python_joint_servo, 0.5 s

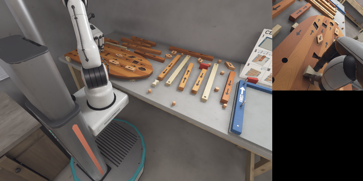R joints -56 22 93 -59 119 110, 392 330 923, 0 0 -100, -3 -100 0, 2, tips 23 49 176, 23 79 178, 9 64 89, -14 61 80, -31 59 72. Torso joints 421. Base. Camera -265 -478 1409, 59 42 -69, 57 -82 -1
arm.servo_j([-0.974, 0.385, 1.623, -1.038, 2.082, 1.924])
arm.gripper.move(0.002)
arm.move_thumb(0.023, 0.049, 0.176)
arm.move_index(0.023, 0.079, 0.178)
arm.move_middle(0.009, 0.064, 0.089)
arm.move_ring(-0.014, 0.061, 0.080)
arm.move_little(-0.031, 0.059, 0.072)
torso.move(0.421)
base.move(0.000, 0.000, 0.000)

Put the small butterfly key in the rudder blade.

arm.servo_j([-0.983, 0.365, 1.637, -1.053, 2.074, 1.893])
arm.gripper.move(0.000)
arm.move_thumb(0.025, 0.061, 0.172)
arm.move_index(0.025, 0.066, 0.174)
arm.move_little(-0.030, 0.059, 0.072)
